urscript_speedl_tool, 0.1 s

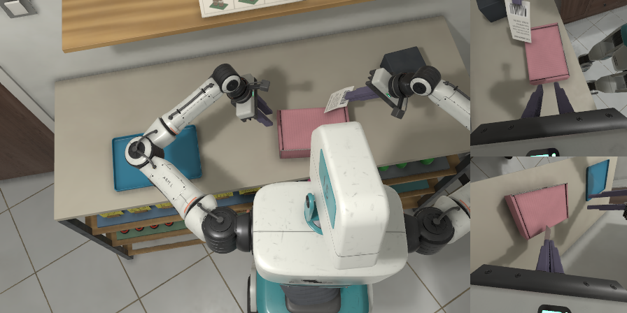R 271 1213 686, -58 76 28, -71 -65 28, 0. L 15 1241 638, 42 91 0, 0 0 -100, 30. Base. Camera 2240, -7 92 38, 100 7 0

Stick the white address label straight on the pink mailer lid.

speedl(in_tool([0.144, 0.127, 0.100, 0.10, 0.54, -0.55]), a=5) # right
rq_move(255) # right
speedl(in_tool([0.000, 0.000, 0.000, 0.00, 0.00, 0.00]), a=5) # left
rq_move(195) # left
set_base([0.000, 0.000, 0.00])
